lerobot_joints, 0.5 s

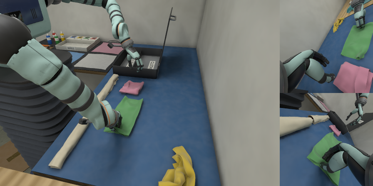R joints 81 28 -135 69 21 30 42, 443 -98 12, 0 4 -100, 2 100 4, 9, tips 13 30 103, 18 51 104, 3 53 104. L joints 49 69 -74 115 47 -47 67, 439 215 132, 3 -2 -100, -90 43 -3, 33, tips 12 -17 104, 18 -63 105, 3 -63 105. Torso joints 356. Base. Camera 662 -528 527, -21 79 -58, 97 25 0
{"right_j1.pos": 81.0, "right_j2.pos": 28.1, "right_j3.pos": -134.7, "right_j4.pos": 69.3, "right_j5.pos": 21.0, "right_j6.pos": 30.0, "right_j7.pos": 41.8, "right_grip.pos": 11, "right_thumb_x.pos": 13.2, "right_thumb_y.pos": 30.2, "right_thumb_z.pos": 103.1, "right_index_x.pos": 17.8, "right_index_y.pos": 51.1, "right_index_z.pos": 104.3, "right_middle_x.pos": 3.3, "right_middle_y.pos": 52.9, "right_middle_z.pos": 104.3, "left_j1.pos": 49.3, "left_j2.pos": 68.6, "left_j3.pos": -74.3, "left_j4.pos": 115.3, "left_j5.pos": 46.5, "left_j6.pos": -47.4, "left_j7.pos": 67.5, "left_grip.pos": 41, "left_thumb_x.pos": 12.3, "left_thumb_y.pos": -16.8, "left_thumb_z.pos": 104.1, "left_index_x.pos": 17.6, "left_index_y.pos": -62.5, "left_index_z.pos": 105.3, "left_middle_x.pos": 3.3, "left_middle_y.pos": -62.5, "left_middle_z.pos": 105.2, "t1.pos": 356.0, "forward.pos": 0.0, "left.pos": 0.0, "turn_left.pos": 0.0}

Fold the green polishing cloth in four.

{"right_j1.pos": 82.7, "right_j2.pos": 29.2, "right_j3.pos": -134.8, "right_j4.pos": 71.6, "right_j5.pos": 21.2, "right_j6.pos": 29.4, "right_j7.pos": 42.3, "right_grip.pos": 32, "right_thumb_x.pos": 12.8, "right_thumb_y.pos": 18.7, "right_thumb_z.pos": 104.2, "right_index_x.pos": 17.8, "right_index_y.pos": 60.7, "right_index_z.pos": 105.1, "right_middle_x.pos": 3.3, "right_middle_y.pos": 60.3, "right_middle_z.pos": 105.1, "left_j1.pos": 49.3, "left_j2.pos": 68.7, "left_j3.pos": -74.3, "left_j4.pos": 115.5, "left_j5.pos": 46.5, "left_j6.pos": -47.5, "left_j7.pos": 67.5, "left_grip.pos": 41, "left_thumb_x.pos": 12.5, "left_thumb_y.pos": -17.3, "left_thumb_z.pos": 104.1, "left_index_x.pos": 17.6, "left_index_y.pos": -62.6, "left_index_z.pos": 105.3, "left_middle_x.pos": 3.3, "left_middle_y.pos": -62.6, "left_middle_z.pos": 105.2, "t1.pos": 356.1, "forward.pos": 0.0, "left.pos": 0.0, "turn_left.pos": 0.0}
